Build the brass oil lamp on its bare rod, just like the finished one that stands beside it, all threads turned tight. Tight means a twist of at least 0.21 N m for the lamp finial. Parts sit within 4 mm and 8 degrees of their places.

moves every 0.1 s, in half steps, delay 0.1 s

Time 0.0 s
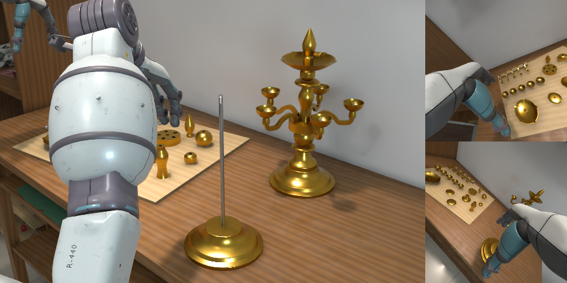C524 R467593465500600499546501589119t521486652i530630654m506630655e458610354 L375581597500600500454499411119t522514652i530370654m506370654e259577567

hold
L500510500
L500528500
L500558500
L500586500
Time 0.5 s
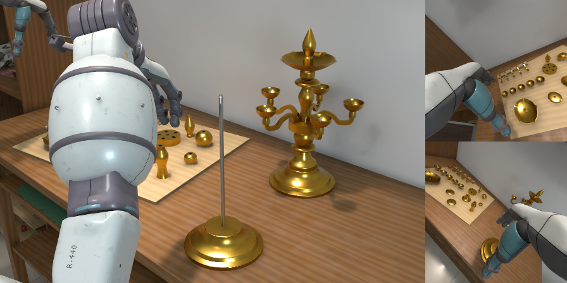C524 R467593465500600499546501589119t521486652i530630654m506630655e458610354 L375584597500600500454500411119t522514652i530370654m506370654e259578567

L500590500e480548506
L499570502e483536504
L500538500e487516502
Le497510501
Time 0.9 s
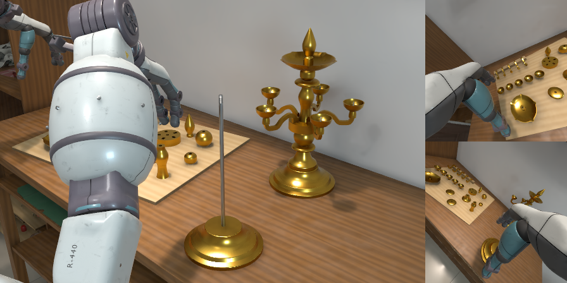C524 R467593465500600499546501589119t521486652i530630654m506630655e458610354 L375600598500600500454500411119t522514652i530370654m506370654e255587568

L501502498
hold
hold
L500498500
R500492500e500494500 L500490500e506506499
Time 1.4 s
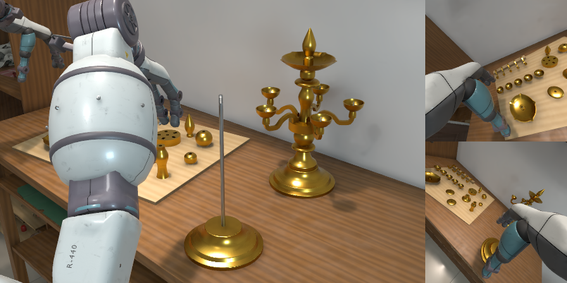C524 R467593465500600499546501589119t521486652i530630654m506630655e458610354 L375601597500600500454499411119t522514652i530370654m506370654e255588568

R499480497e498482499 L499478497e513512498
R499466497e498466496 L499466497e517508496
R498458499e497454493 L498458499e519500493
R500448500e498442492 L499446502e521488492
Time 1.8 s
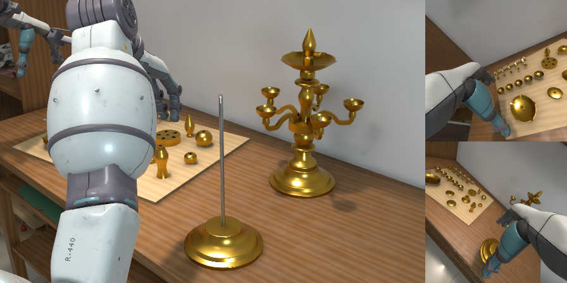C524 R467589465500600499546501589119t521486652i530630654m506630655e458606353 L375597597500600500454500411119t522514652i530370654m506370654e257589568

R500442500501500498500e498436492 L500442500e521482492
R500448500e498442492 L500448500502500501500e519480493
R500456500e497450493 L500458500e511478493
R500460500e497454493 L500460500e510474492
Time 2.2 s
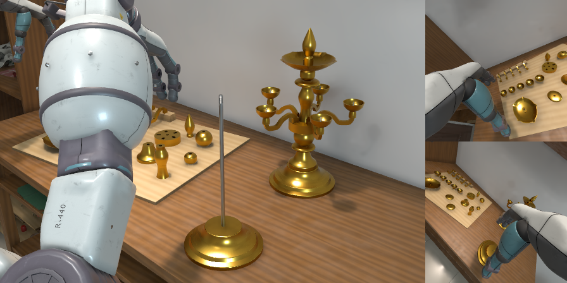C524 R467578465501600499546500589119t521486652i530630654m506630655e458594352 L375585597500600500454500411119t522514652i530370654m506370654e262586566

R500454500e497448493 L500454500e510470492
R500450500e497444493 L500450500e512468491
R500450500e497444493 L500450500e511468493
R500458500e497454493 L500458500e509472494
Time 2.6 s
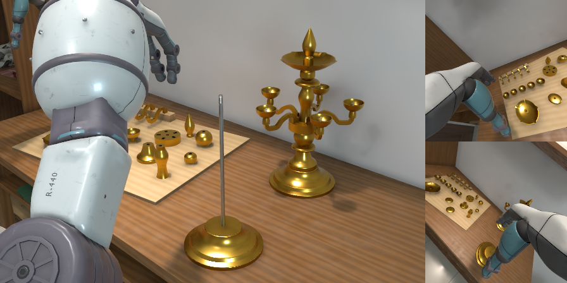C524 R467569465501600500546500589119t521486652i530630654m506630655e457583350 L374576597500600500454500411119t522514652i530370654m506370654e264580565

R500464500e497458493 L500464500e509476494
R500462500e497458493 L502462501e507474493
R500460500e497454493 L500458500501500498500e508472491
R500454500e495448492 L500454500e508468491
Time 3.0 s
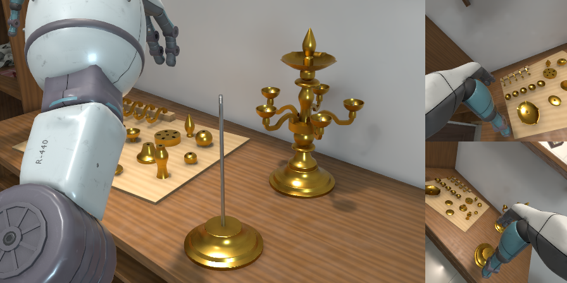C524 R467561465501600499546500589119t521486652i530630654m506630655e457573349 L375568597500600500454500411119t522514652i530370654m506370654e266575563

R498452499e496444491 L500454500e509468489
R497454501e495442490 L500454500e512466488
R500454500e495440490 L500456500e515468488
R502460501e495442490 L500462500e516474486
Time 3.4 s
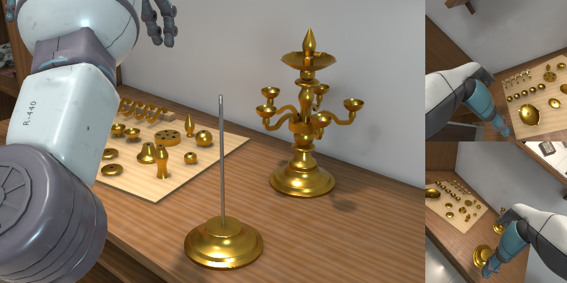C524 R467551465501600499546500589119t521486652i530630654m506630655e456562347 L375558597501600500454501411119t522514652i530370654m506370654e268568561

R502468501e495454490 L502474501499500502500e512480484
R501484503e496470495 L502488501e512492484
R502496504499500502500e498488499 L502500501e513506490
Re502500501 L501508503e510514495
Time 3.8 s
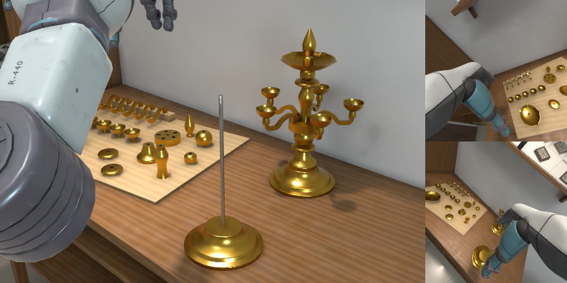C524 R467545465501600499546500589119t521486652i530630654m506630655e455551345 L375552597500600500454500411119t522514652i530370654m506370654e270564558

hold
R500496500 L500494500500500500500
L499494497
hold
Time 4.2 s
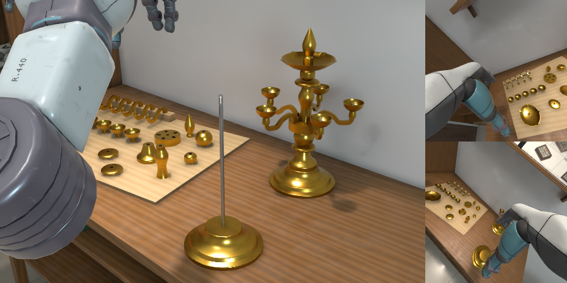C524 R468546465500600499546501589119t521486652i530630654m506630655e455551346 L375554598500600500454499411119t522514652i530370654m506370654e271566557

B502499497
B507497487
B514494473
B522490457
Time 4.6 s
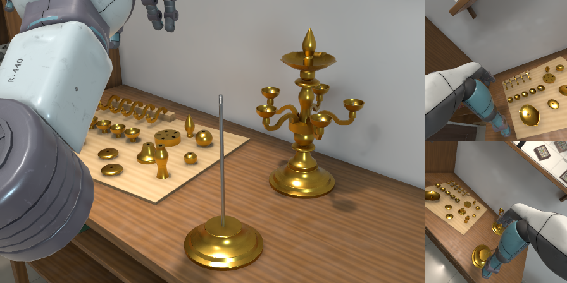C524 R468545464500600499547501588119t521486652i530630654m506630655e455551344 L377553597500600500453500412119t522514652i530370654m506370654e274566558

B529487444
B534484434
B538482427
B540480422
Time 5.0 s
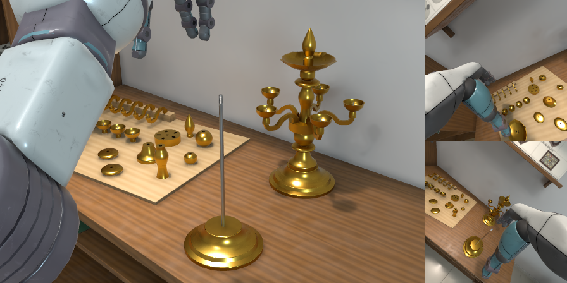C524 R485545445500600499559501581119t521486652i530630654m506630655e454552328 L414553590500600499441499419119t522514652i530370654m506370654e306566566

B541480419
B540480421
B538482426
B534484434
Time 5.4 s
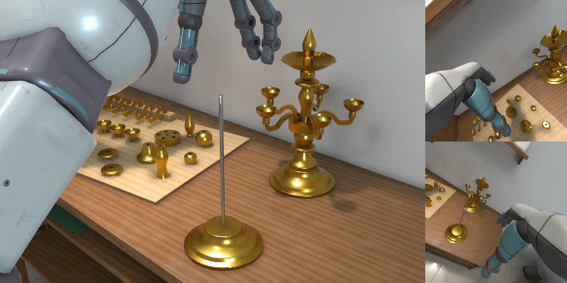C524 R505545411499600499575501566119t521486652i530630654m506630655e449552304 L467553568499600499425499434119t522514652i530370654m506370654e357566569

B528487444
B522490456
B515493470
B508496485
